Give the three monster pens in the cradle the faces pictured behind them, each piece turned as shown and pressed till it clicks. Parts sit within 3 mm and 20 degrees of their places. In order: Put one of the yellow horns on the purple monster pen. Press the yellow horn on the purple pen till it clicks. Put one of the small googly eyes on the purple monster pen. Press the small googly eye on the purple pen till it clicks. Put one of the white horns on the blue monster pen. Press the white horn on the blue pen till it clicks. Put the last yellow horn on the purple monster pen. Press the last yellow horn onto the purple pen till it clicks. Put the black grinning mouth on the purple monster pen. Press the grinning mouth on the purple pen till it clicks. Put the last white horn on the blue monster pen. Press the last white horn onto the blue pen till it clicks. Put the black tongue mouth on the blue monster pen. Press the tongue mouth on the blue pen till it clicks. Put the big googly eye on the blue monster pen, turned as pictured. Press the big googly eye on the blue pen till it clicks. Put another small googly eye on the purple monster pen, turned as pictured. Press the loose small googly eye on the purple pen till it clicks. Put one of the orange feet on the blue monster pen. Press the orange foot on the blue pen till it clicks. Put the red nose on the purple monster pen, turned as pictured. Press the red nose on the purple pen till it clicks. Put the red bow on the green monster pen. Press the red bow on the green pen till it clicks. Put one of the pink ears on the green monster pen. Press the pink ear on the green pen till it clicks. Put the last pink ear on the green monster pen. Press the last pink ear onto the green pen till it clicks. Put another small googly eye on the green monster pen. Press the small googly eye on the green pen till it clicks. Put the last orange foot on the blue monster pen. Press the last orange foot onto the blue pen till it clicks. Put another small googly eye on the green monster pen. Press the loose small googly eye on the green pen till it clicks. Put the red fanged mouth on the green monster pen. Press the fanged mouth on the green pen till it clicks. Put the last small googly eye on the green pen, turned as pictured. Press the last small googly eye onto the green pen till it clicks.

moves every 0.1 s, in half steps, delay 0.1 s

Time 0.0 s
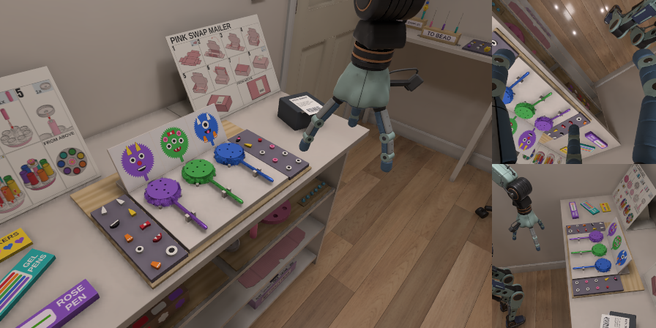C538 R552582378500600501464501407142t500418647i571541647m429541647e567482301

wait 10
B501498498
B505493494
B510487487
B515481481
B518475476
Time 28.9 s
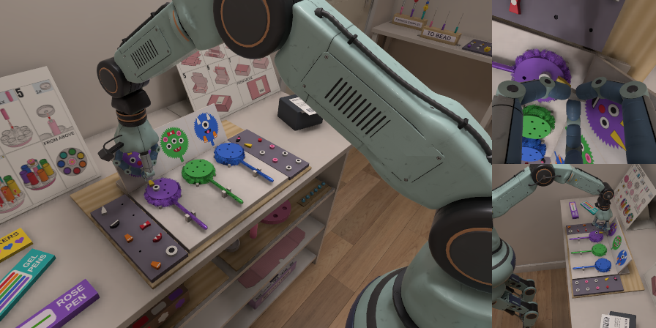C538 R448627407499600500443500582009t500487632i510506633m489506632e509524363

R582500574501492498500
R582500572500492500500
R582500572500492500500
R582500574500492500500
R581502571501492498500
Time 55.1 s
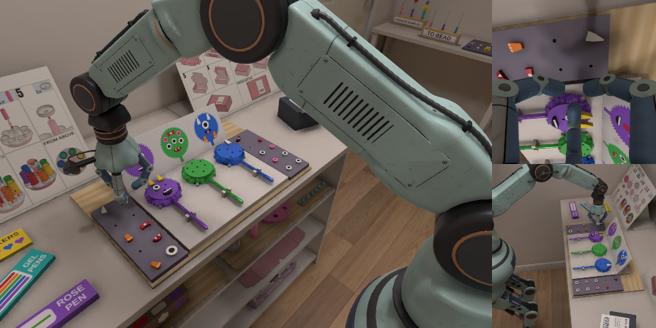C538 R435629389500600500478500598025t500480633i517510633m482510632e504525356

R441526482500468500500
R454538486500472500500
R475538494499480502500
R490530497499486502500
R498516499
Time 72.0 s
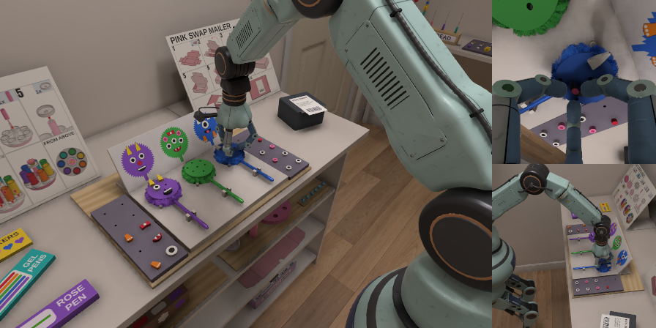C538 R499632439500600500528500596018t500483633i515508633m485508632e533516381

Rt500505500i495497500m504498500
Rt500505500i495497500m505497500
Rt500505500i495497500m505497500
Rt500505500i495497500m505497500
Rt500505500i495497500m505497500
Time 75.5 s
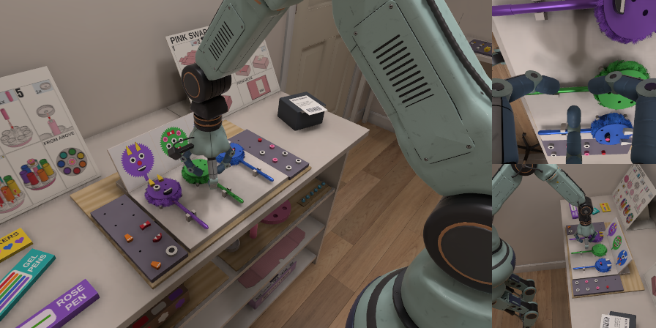C538 R484628402500600500474499597037t500473632i523513633m477513632e527503361

R464500405498462499500
R464500405498462499500
R464502405500464500500
R464506405499464502500
R468518415497464501500
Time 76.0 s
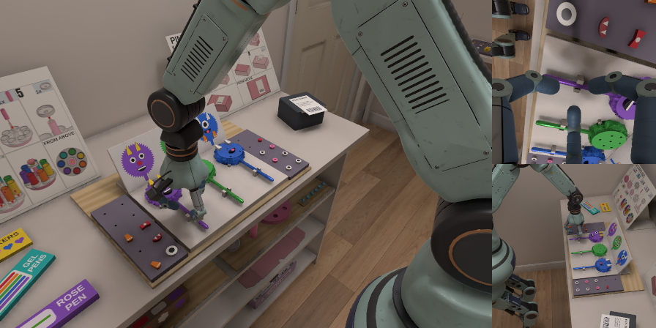C538 R474629376500600501443500582037t500473632i523513633m477513632e523500349

R473534431498468499500
R483542453498474499500
R493538477499482502500
R498526493499490502500
hold
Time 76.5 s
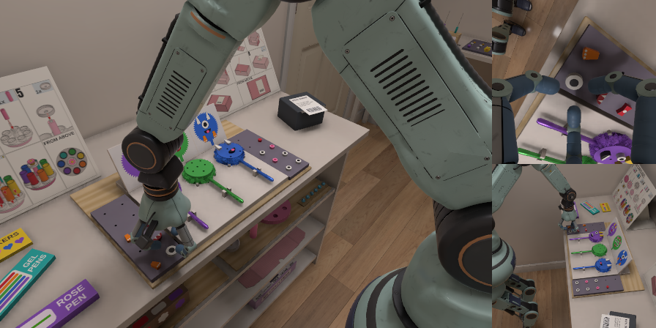C538 R468637360500600500423500564037t500473632i523513633m477513632e516503344

hold
hold
hold
R499512502t500506500i495497499m504498500
R499522502
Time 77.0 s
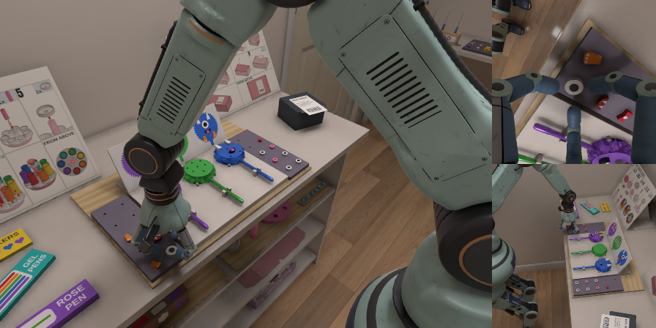C538 R468638360500600500422500563037t500473632i523513633m477513632e515504344

R499522502m504498500
R500514500t500503500i496498500m504497500
R500506500t500502500i496498500m504497500
Rt500503500i496498500m504497500
R500502500t500503500i496497500m504498500
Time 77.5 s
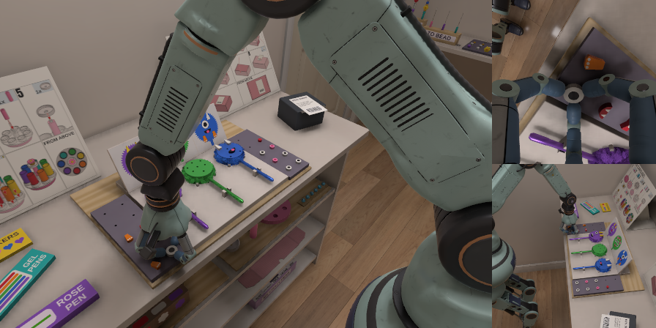C538 R468642360500600500422500563023t500480632i516510632m483509633e513507345

Rt500499500i500499500m501500500
Rt500501499i497498498m503499498
Rt500503497i494497496m506497496
Rt500505497i493496495m507496495
R500500500
R500498500
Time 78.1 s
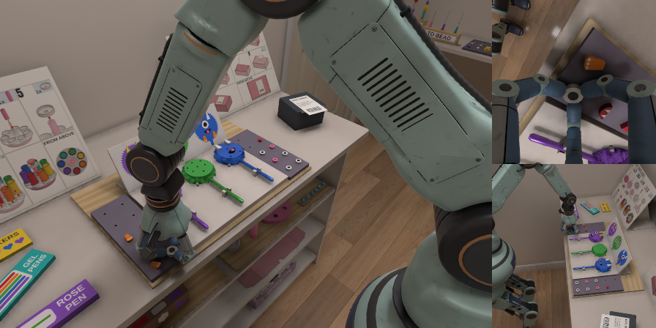C538 R468643360500600500422500563020t500481632i515509632m485508632e513507345

R500488500t500502499i496498498m503498498
R500474500
R501454504500494500500
R505440512500488500500
R513444540500480500500
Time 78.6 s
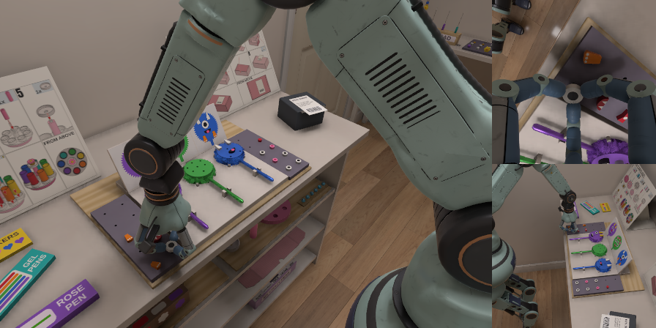C538 R468635361499600500420499560020t500481632i515509632m485508632e518501344

R520458569499474497500
R527476590499470497500
R528492599500470500500
R531500597500470500500t500504498i495497497m505498497
R530500599500468500500m505497497
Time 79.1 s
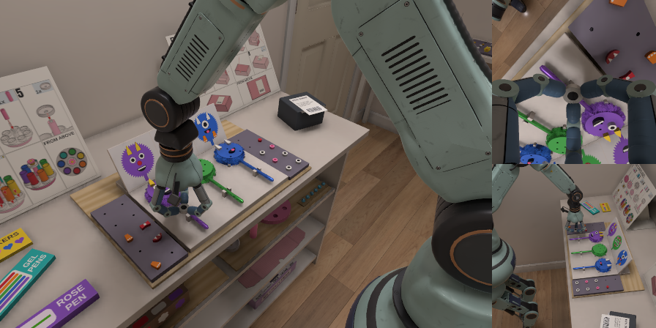C538 R475627381500600499408500539020t500481632i515509632m485508632e524500353

R530500599502468501500i494496497m506497497
R530502599502470501500t500504498
R531502597500470500500
R530502599500468500500i494497496m505497497
R530500599502468501500
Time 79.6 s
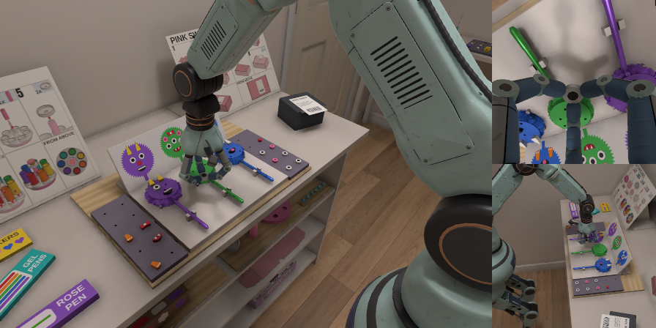C538 R483627408500600499401500510019t500481632i515508632m485508632e527506366

R531500597502470501500
R531500597502470501500
R529500595502470501500
R526502584500474500500
R521504567501478498500
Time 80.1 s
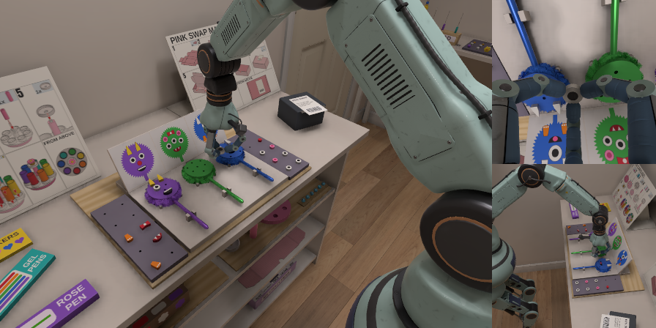C538 R491627432500600500401500485019t500481632i515508632m485508632e530513376

R514506544503486499500i496497497m504498498
R508510528502492501500t500503499i497498498m503498499
hold
R501504503500498500500m503498498
Rt500503498
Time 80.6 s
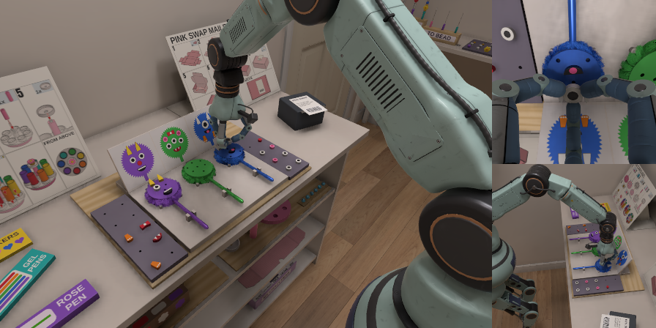C538 R494629443500600500404500473020t500481632i515508632m485508632e532519382

hold
hold
R501512498
R501522498
R500522500
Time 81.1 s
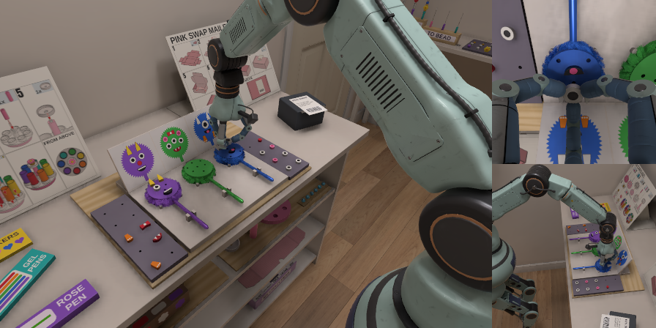C538 R494630443500600500404500472020t500481632i515509632m485508632e531519382

R497514501
R497510501
R500508500
hold
hold
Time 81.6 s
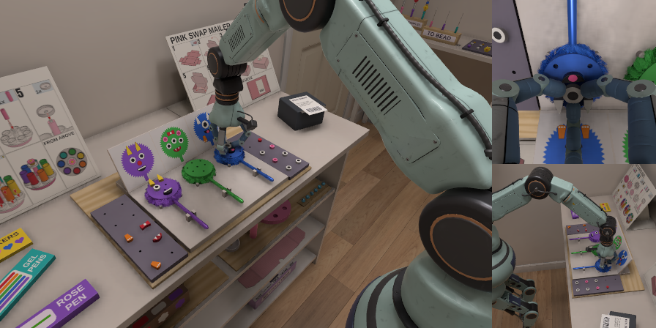C538 R494634443500600500404500472020t500481632i515509632m485508632e531521383

hold
Rt500501499i498499499m502499499
R500502500t500500501i499500500m501500500
Rt500498500i502501500m498501500
R500500500t500496500i503502500m497502500
hold
Rm498501500
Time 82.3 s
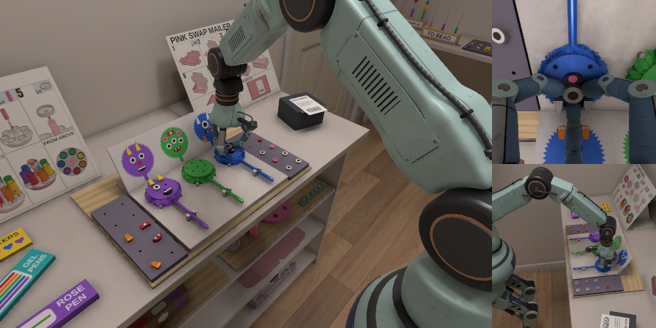C538 R494634443500600500404500472024t500479632i517510632m483509632e531521383

Rt500501500i502501500m498501500
Rt500501500
R500496500m499501500
R500488500
R500486500
hold
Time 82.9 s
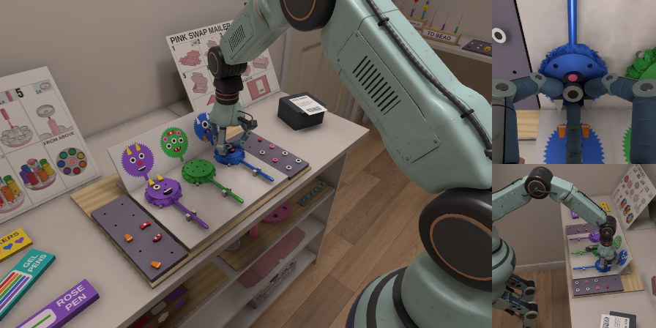C538 R494633443500600500404500472029t500478632i519511632m480511632e531521383

hold
hold
Rt500505500i496498500m504498500
hold
Rm504498500
Rt500503500i496498500m504498500
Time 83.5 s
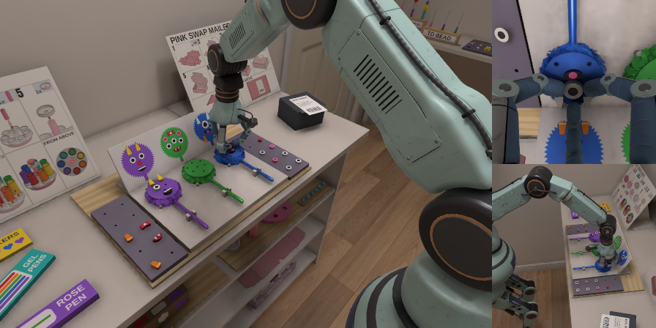C538 R494632443500600500404500472023t500481632i517510632m483510632e531520383

Rt500503500i496498500m504498500
Rt500503500i496498500m504498500
Rt500504500i496497500m504498500
Rt500504500i496497500m504498500
Rt500504500i496497500m504498500
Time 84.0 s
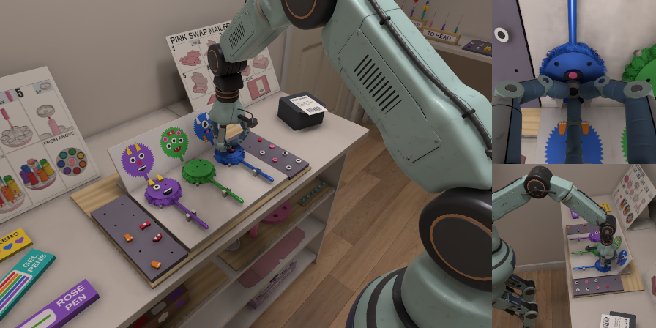C538 R494632443500600500404500472011t500486632i511507632m489507633e531520383

Rt500504500i496498500m504497500
Rt500504500i496498500m504497500
Rt500504500i496498500m504497500
Rt500504500i496498500m504498500
Rt500501500i499499499m501500499
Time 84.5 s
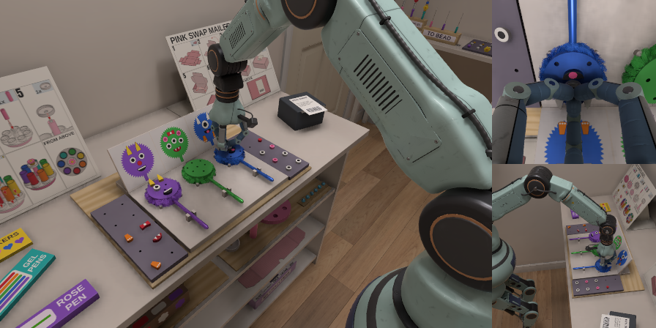C538 R494632443500600500404500472000t500492633i507504634m493504634e531520383

Rt500503498i496498497m504498497
Ri496497497m505498497
hold
R502500501
hold
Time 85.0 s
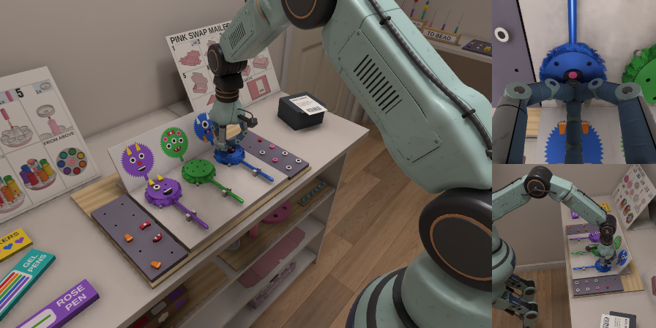C538 R494632443500600500404500472000t500492633i507504633m493503633e531520383

hold
R499502502
hold
R500504500
R500508500
R500514500
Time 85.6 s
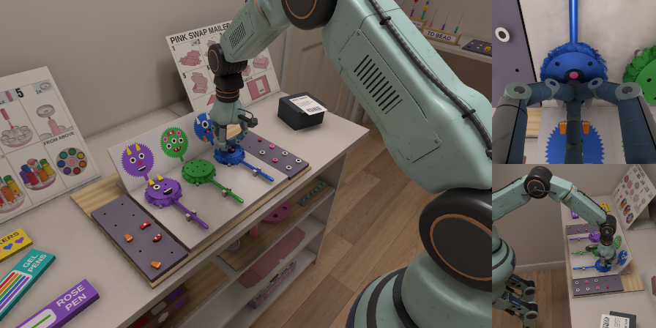C538 R494632444500600500404500472000t500492633i507504633m494503633e531520383

R500518500
R500522500t500505496i491496494m508496494
R502526501t500512491i483491485m517491485
R502526501t500518486i475487476m524487476
Rt500518486i475487476m525487476
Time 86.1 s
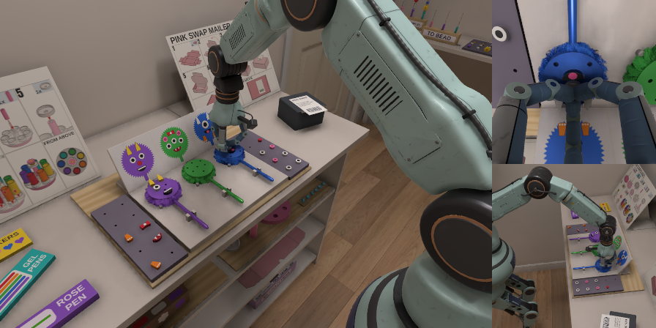C538 R494633444500600500404500472000t500494630i506503631m494503631e531521383

R503524499
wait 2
R506496500499504497500t500514489i479488480m521488480
R516474501499512497500t500503496i492495492m508495492
R541470509500524500500t500489500i508505499m492505499
R567480513500534500500t500484503i514508501m486508501
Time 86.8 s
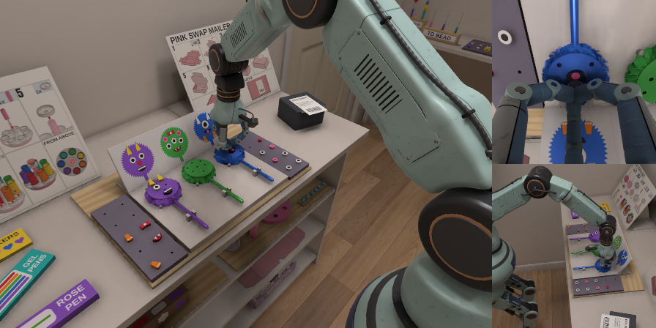C538 R496630444500600500402500478000t500493630i506503631m494503631e534518382

R579494514500538500500m487508502
R579506516500538500500t500492502
R571524514500538500500
R560536510501536498500t500499499
R536540507501526498500
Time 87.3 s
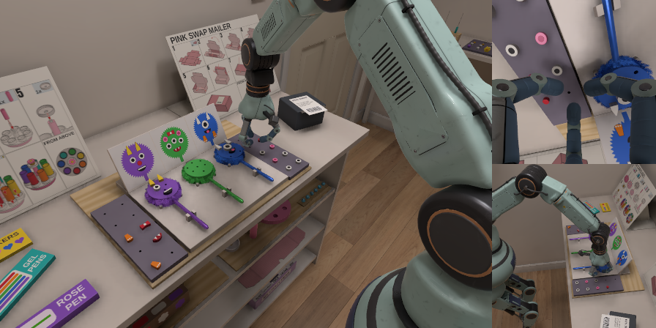C538 R516632448500600500401499513028t500478633i519511632m481511633e542515386

R514534502500516500500
R504520501500508500500
hold
hold
hold
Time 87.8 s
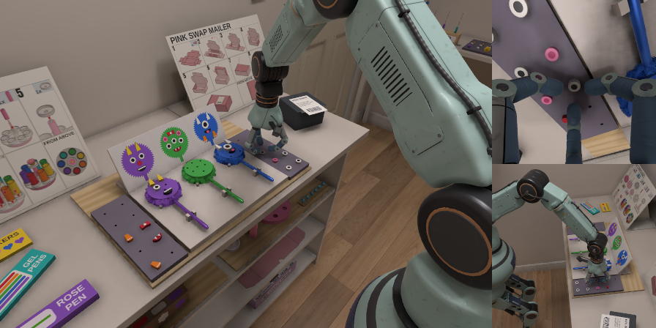C538 R520638449500600500403500524029t500478632i519511632m481511633e542518388

R500510500t500505500i496498500m504498500
R500520500
R500520500t500505500i496498500m504498500
R500512500t500504500i496498500m504497500
R501506498t500503500i496498500m504497500
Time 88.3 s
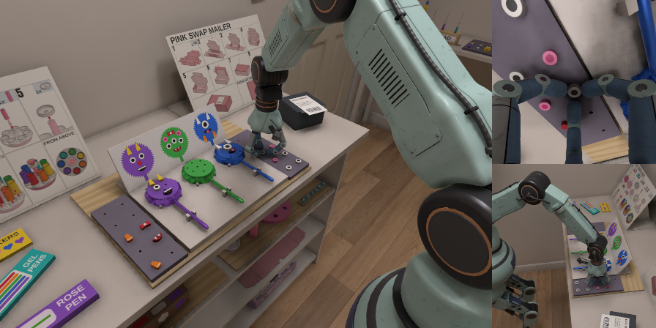C538 R520641449500600500403500524019t500483632i516509632m484509633e542520389

Rt500503500i496498500m504498500
Rt500504500i496498500m505498500
Rt500504500i499500500m501500500
Rt500500499i498499499m502499499
Rt500501497i496497496m504497496
R499500502t500503496i493495494m508495494
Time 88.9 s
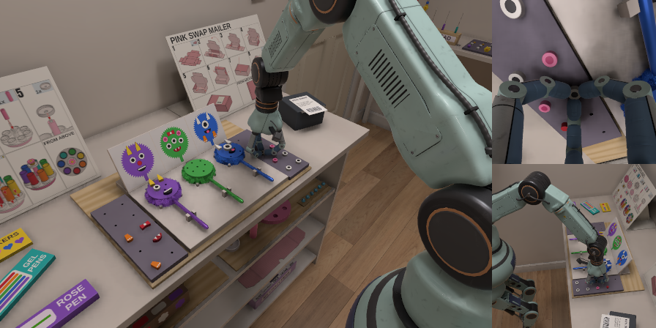C538 R520641448500600500403500524012t500487633i512508633m488507633e542520389

R500488500t500503498i495497496m506497496
R500476500t500502499i496498498m504498498
R497456497500504500500t500503498i495498497m505498497
R488442492500508500500t500504498i494497497m505497497
R462446474500512500500i494497496m506497496
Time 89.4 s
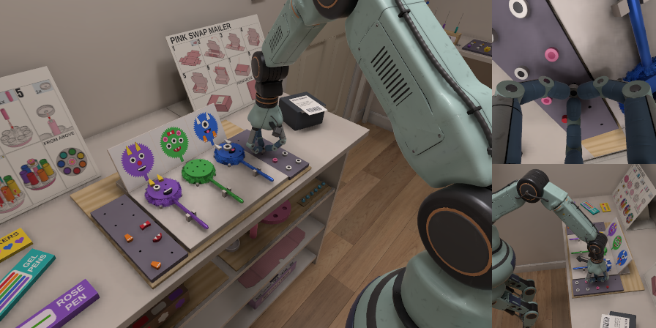C538 R520636448500600500403500525010t500486632i512506632m489506632e542517387

R438462456498516499500
R421480444498520499500i494496496
R418494441500520500500
R418500441500518500500t500505497
R416500440500518500500
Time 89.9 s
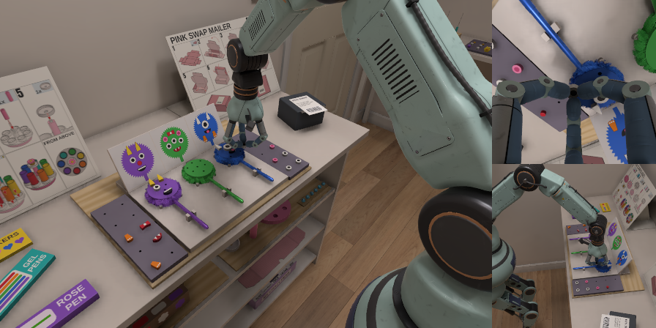C538 R503627437500600500408500539010t500486632i512506632m489506632e536510378

R416500440500518500500
R416500438500520500500
R418500441500520500500
R418502441497518501500
R418502441499518502500
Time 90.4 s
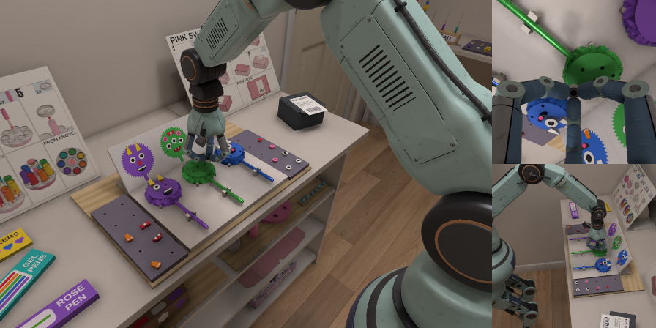C538 R481627420501600501416500555010t500486632i512506632m489506632e526511370

R421500444500518500500
R429500451500516500500
R443502459499512502500
R463506472499510502500
R478510485
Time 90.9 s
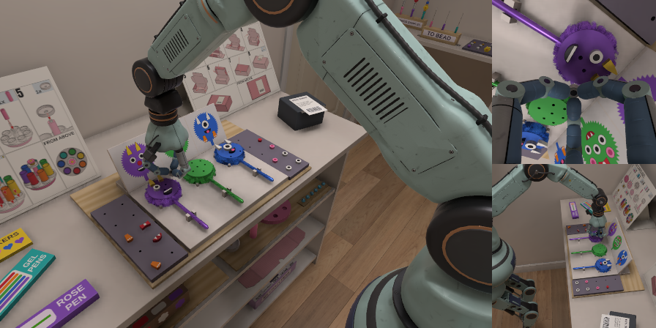C538 R460628406500600500426500568010t500486632i512506632m489506632e515515363

R490508493
hold
hold
hold
R500508500
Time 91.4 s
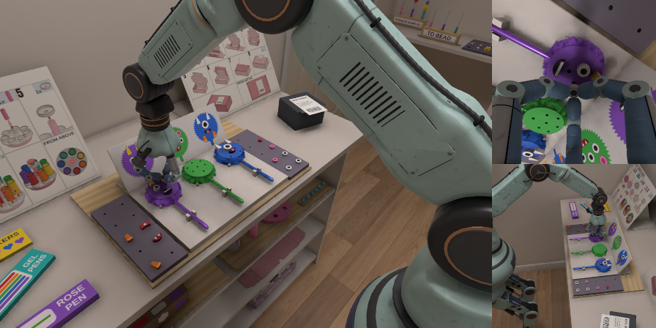C538 R458629404500600500427500569010t500486632i512506632m489506632e515516363

R500514500m505496497
R502514501
R501512503
R501510503
R500508500
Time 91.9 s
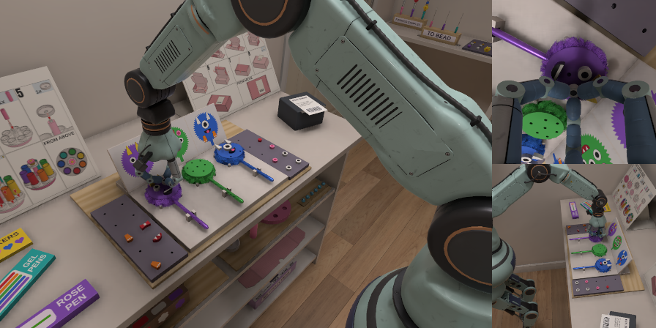C538 R458632404500600500427500569010t500486632i511507632m489506633e514518363

R500506500
hold
R500500500
hold
Rt500504498i496497497m504497497
Rt500501499i498499499m501499499
Rt500499500i501501500m499501500
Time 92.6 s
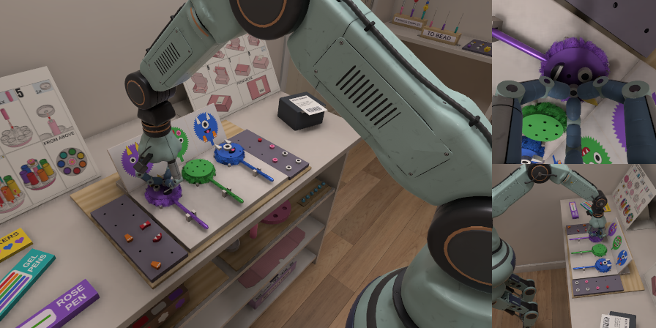C538 R458633404500600500427500569010t500486632i511507632m489506633e514518364

Rt500496500i503502500m497502500
Rm497502500
Ri503502500m496502500
hold
hold
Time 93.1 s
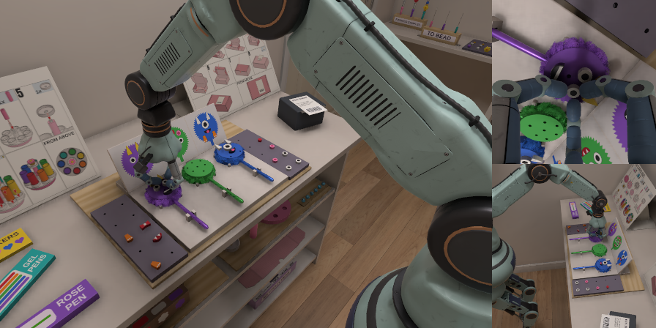C538 R458633404500600500427500569018t500482632i514508632m486508632e514518364

hold
R500498500
R500494500
hold
hold
hold
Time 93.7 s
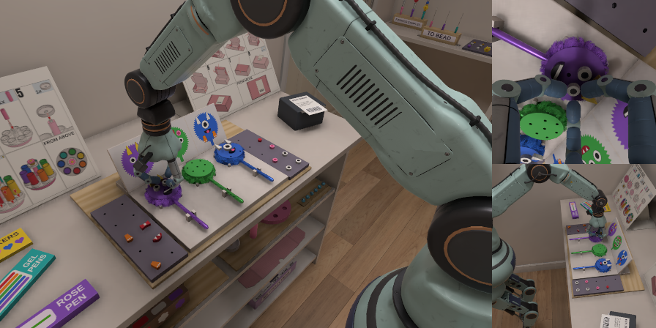C538 R458632404500600500427500569019t500482632i515509632m484508632e514518363

Rt500505500i496498500m504498500
hold
Rt500505500m504498500
Rt500504500i496497500m505498500
Rt500504500m504498500
Rt500504500i496497500m504498500
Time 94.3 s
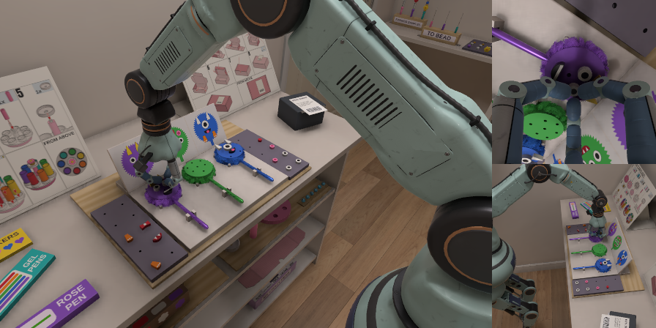C538 R458632404500600500427500569009t500488632i511507632m489506633e514518363

Rt500504500i496498500m504497500
Rt500504500i496498500m504497500
Rt500504500i496498500m504497500
Rt500502499i497498498m503498498
Rt500503498i496497497m504498497
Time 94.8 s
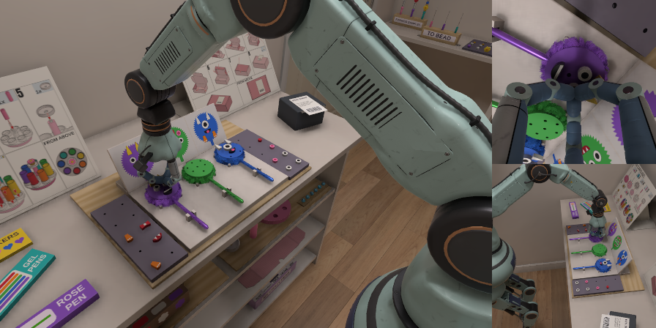C538 R458632404500600500427500569000t500493633i507504633m493504634e514518363

Rm505497497
hold
hold
R500504500m504498497
R500510500
